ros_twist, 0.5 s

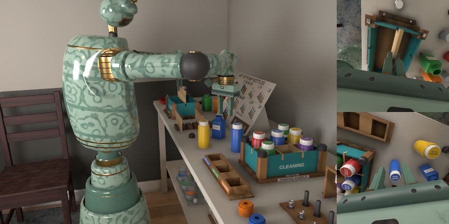R 498 -215 991, 0 0 -100, -50 86 0, 40. L 466 533 952, 0 0 -100, 100 0 0, 5. Base. Camera 79 -1315 1325, 16 95 -27, 98 -17 -4

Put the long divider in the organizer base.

right_twist: {linear: {x: 0.000, y: 0.000, z: 0.000}, angular: {x: 0.00, y: 0.00, z: 0.00}}
right_gripper: {position: 0.040}
left_twist: {linear: {x: 0.000, y: 0.000, z: -0.076}, angular: {x: 0.00, y: 0.00, z: 0.00}}
left_gripper: {position: 0.000}
cmd_vel: {linear: {x: 0.000, y: 0.000}, angular: {z: 0.000}}
